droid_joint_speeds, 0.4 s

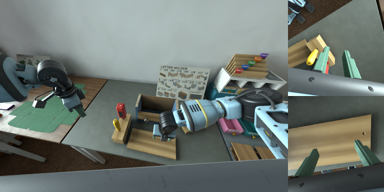R joints 92 31 -114 115 64 -68 103, 352 -123 837, 5 -1 -100, -20 -98 0, 80. L joints 127 56 -116 116 -81 79 2, 412 277 1049, 0 0 -100, 82 58 0, 30. Torso joints 496. Base. Head -3 45. Camera 123 -4 1424, 71 -4 -70, -5 -100 0

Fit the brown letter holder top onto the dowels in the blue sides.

[-0.18, -0.02, -0.06, -0.13, -0.18, 0.10, 0.00, 0.27, 0.00, 0.00, 0.00, 0.00, 0.00, 0.00, 0.00, 0.72, 0.000, 0.000, 0.000, 0.000, 0.00, 0.00]
